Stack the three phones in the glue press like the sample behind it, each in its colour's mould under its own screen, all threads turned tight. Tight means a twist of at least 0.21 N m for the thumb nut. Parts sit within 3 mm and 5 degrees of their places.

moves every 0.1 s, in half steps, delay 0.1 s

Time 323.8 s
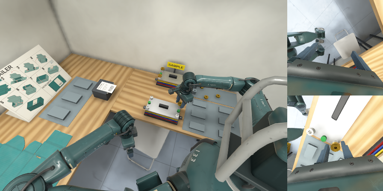C551 R562678379499600498459502591038e636624369 L486664312500600500471500596110e435601256

R500500500500384500500
R500500500500384500500
R500500500500384500500
R500500500502384501500
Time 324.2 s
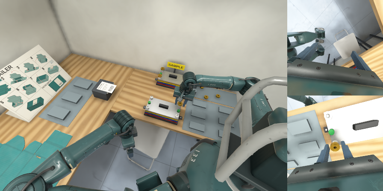C551 R562678379499600498402500522038e636623369 L486664312500600500471500596110e435601256

R500500500502384501500
R500500500500384500500
R500500500500384500500
R500500500500384500500
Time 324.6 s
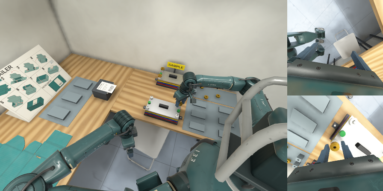C551 R562678379499600498413498451038e636623369 L486664312500600500471500596110e435601256

R500500500500384500500
R500500500500384500500e500494500
R500500500500384500500
R500500500500384500500
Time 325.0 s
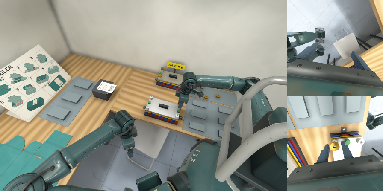C551 R562678379499600498489498401038e636623369 L486664312500600500471500596110e435601256

R500502500500384500500
R500500500500384500500
R500500500500384500500
R500500500500384500500
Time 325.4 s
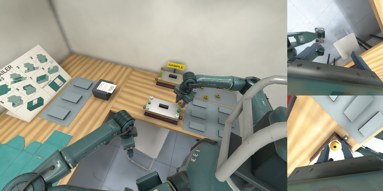C551 R562678379499600498558499419038e636623369 L486664312500600500471500596110e435600257

R500500500500384500500
R500500500500384500500
R500500500500384500500
R500500500500384500500e504492500
